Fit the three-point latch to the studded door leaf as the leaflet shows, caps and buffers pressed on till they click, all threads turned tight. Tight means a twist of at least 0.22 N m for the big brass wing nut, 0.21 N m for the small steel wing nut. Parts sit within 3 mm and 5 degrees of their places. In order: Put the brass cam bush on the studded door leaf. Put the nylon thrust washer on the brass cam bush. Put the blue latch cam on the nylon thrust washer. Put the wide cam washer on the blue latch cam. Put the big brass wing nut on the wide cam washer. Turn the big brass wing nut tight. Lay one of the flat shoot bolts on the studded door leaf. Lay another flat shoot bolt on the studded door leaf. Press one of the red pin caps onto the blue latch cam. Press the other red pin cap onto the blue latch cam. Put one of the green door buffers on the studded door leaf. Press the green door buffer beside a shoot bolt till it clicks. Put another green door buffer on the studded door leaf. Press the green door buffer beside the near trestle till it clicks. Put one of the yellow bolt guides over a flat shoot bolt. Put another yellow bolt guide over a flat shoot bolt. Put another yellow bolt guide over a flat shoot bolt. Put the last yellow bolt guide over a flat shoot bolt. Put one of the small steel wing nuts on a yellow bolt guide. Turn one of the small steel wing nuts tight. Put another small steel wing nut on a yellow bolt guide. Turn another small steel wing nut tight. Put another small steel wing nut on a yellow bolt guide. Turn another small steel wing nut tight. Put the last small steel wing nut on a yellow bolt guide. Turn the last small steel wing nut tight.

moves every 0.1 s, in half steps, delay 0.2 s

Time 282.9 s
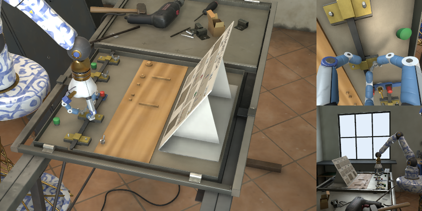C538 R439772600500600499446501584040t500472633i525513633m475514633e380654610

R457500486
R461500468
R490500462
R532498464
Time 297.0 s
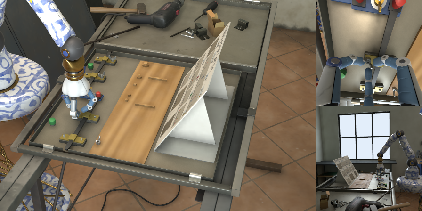C538 R432772599500600500575500434021t500480634i515509633m483507634e385651627

R514502503498542500500t500507498
R514502501498528498500t500507497
R514500501498520498500
R514500501500518500500
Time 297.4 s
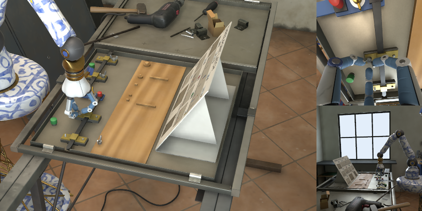C538 R433772599500600500555501417019t500482633i515509633m485508633e386651628

R514500499500518500500t500505497
R512500499500520500500i499499499
R502500500500496500500
Ri497500499
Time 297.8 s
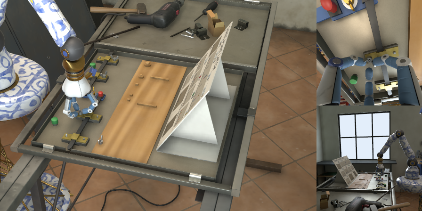C538 R433772599500600501544501410019t500483633i517509633m485508633e386651628

hold
Ri497499499
R504500500t500502499i496499499
R504500500500504500500t500501499
R504500500500510500500
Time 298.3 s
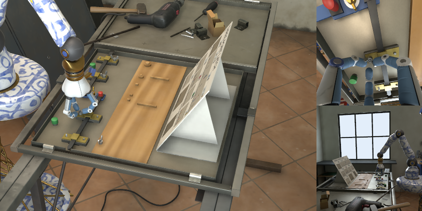C538 R433772599500600501549501413018t500485632i516509633m485508633e386651628

R502500500500516500500t500500499i496499498
R502500502500520500500i495500498
R502500502500520502500
R504500502500514502500i493500498
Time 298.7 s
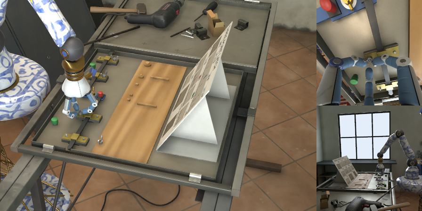C538 R433772599500600501544501410018t500485632i517508633m485508633e386651628

R504502502500510500500t500499500i491500497
R502500500500498500500
Ri490500496
Ri489500496
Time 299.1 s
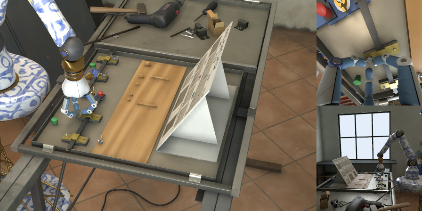C538 R432772599500600501535501406019t500484632i519508634m485508633e386651628

Ri489501496
Rt500499501
R500500500500494500500t500495501i491503496m498502500
R502500500500464500500t500494501
R504498498500438500500t500494501i491504495
